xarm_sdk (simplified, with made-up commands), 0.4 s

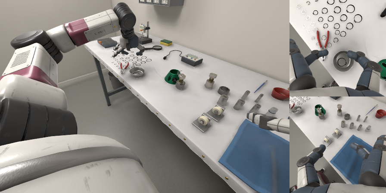R 548 28 181, 53 59 -61, 75 -67 0, 66, tips 0 -43 145, 23 100 131, 0 41 147, -23 100 131. L 577 657 105, 33 40 -86, 75 -66 -1, 45, tips 0 33 130, 23 -103 129, 0 -31 131, -23 -102 129. Camera 228 67 385, 45 60 -66, 80 -60 0
right.set_servo_cartesian([547.8, 27.6, 180.8, 179.7, -52.0, 48.5])
right.set_gripper_position(447)
right.move_thumb(0.0, -42.5, 144.6)
right.move_index(23.0, 100.4, 131.2)
right.move_middle(0.0, 41.5, 146.6)
right.move_ring(-23.0, 100.4, 131.2)
left.set_servo_cartesian([576.8, 656.7, 105.2, -179.0, -31.1, 48.2])
left.set_gripper_position(307)
left.move_thumb(0.0, 32.6, 129.6)
left.move_index(23.0, -102.9, 129.0)
left.move_middle(0.0, -30.6, 130.8)
left.move_ring(-23.0, -102.3, 129.4)

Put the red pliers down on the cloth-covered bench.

right.set_servo_cartesian([548.0, 27.5, 180.7, 179.7, -52.0, 48.5])
right.set_gripper_position(448)
right.move_thumb(0.0, -43.0, 144.7)
right.move_index(23.0, 102.7, 128.9)
right.move_middle(0.0, 41.7, 146.7)
right.move_ring(-23.0, 102.7, 128.9)
left.set_servo_cartesian([561.7, 686.3, 93.0, -179.4, -13.7, 51.1])
left.set_gripper_position(311)
left.move_thumb(0.0, 33.1, 128.6)
left.move_index(23.0, -102.1, 129.2)
left.move_middle(0.0, -29.9, 130.7)
left.move_ring(-23.0, -102.6, 129.1)
